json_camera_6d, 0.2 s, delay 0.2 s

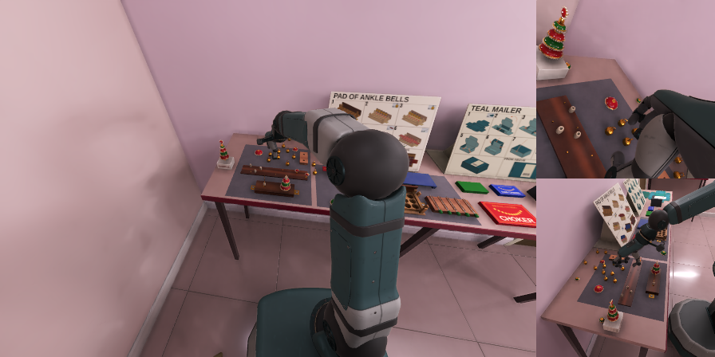R 13 -111 786, -1 68 73, -24 -71 66, 30, tips 16 16 107, 16 78 108, 6 43 74. Base. Camera 579, 0 -70 -71
{"arm": {"position": [0.013, -0.111, 0.786], "rotation": [-0.971, 0.171, -0.167, -0.239, -0.709, 0.663], "gripper": 0.030, "thumb": [0.016, 0.016, 0.107], "index": [0.016, 0.078, 0.108], "middle": [0.006, 0.043, 0.074]}, "base": [0.000, 0.000, 0.000]}

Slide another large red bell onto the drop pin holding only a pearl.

{"arm": {"position": [-0.030, -0.153, 0.875], "rotation": [-0.965, 0.187, -0.185, -0.263, -0.697, 0.668], "gripper": 0.031, "thumb": [0.015, 0.015, 0.108], "index": [0.016, 0.079, 0.108], "middle": [0.006, 0.044, 0.074]}, "base": [0.000, 0.000, 0.000]}
